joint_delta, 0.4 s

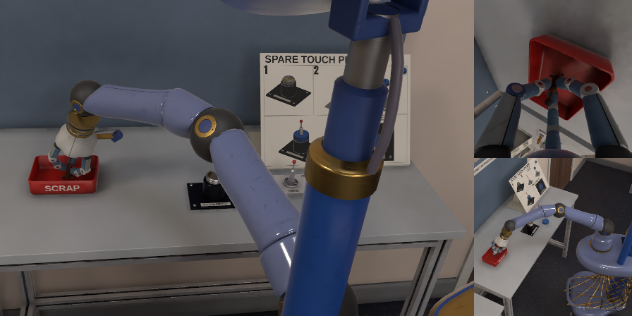R joints 8 67 49 49 -54 53 -110, 786 134 45, 43 9 -90, -72 63 -29, 11, tips 0 -12 146, 12 7 146, -12 7 147. Torso joints 492. Camera -299 423 792, 68 -49 -54, -54 -84 8

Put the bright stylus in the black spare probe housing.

R493478512467517547464513t500493500i505503500m495503500
